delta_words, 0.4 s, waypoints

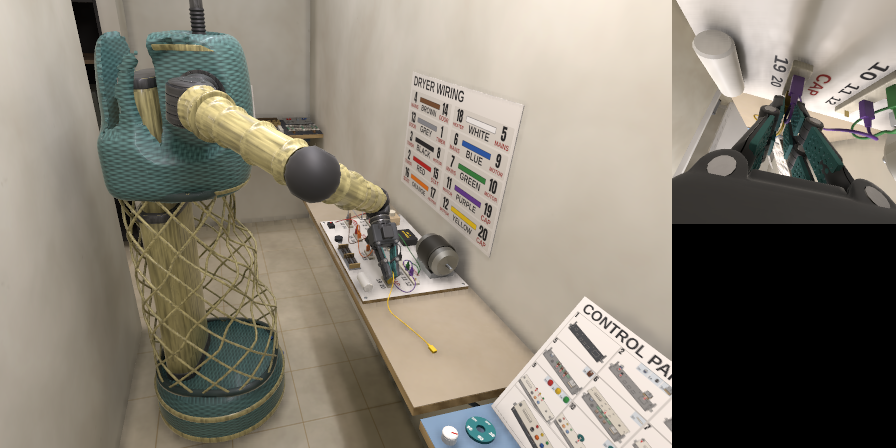R 186 678 1053, 19 70 -69, 97 -1 26, 11. Base. Camera 1589, 2 45 90, 100 -3 0

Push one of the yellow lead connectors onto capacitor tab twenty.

R down 15 near 1 tipleft 1 close 9 B500500500
